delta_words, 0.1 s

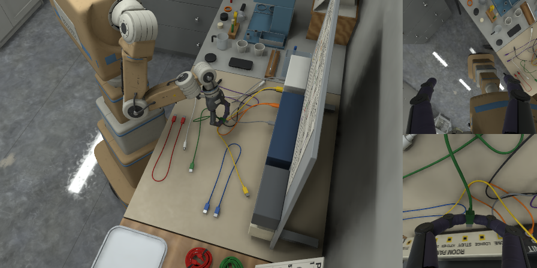R 56 1088 811, 29 94 -20, 54 1 84, 9, tips 0 -13 129, 0 13 130. L -208 621 1438, 0 100 0, 57 0 -82, 126, tips 0 75 146, 0 -74 147. Base. Camera 1177, -2 82 57, 100 3 0

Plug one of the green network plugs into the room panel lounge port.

R right 54 down 24 near 15 ccw 8 tipright 1 close 9t500516490i500475482 L right 0 B500500500
